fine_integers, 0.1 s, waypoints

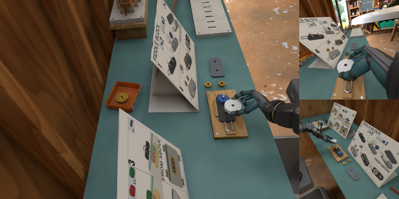R 449 101 112, 78 -20 -59, -25 -97 0, 31, tips 12 8 104, 13 66 105, 5 38 52. Base. Camera 641 576 724, 10 -65 -76, -99 -1 -12
44941,10101,11245,26798,-3366,13678,3119,1244,839,10427,1295,6636,10504,513,3800,5220,0,0,0

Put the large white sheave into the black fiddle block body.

45036,10125,11202,26846,-3251,13679,1603,1272,1972,10346,1389,5504,10335,513,3801,5212,-3241,-3912,-24
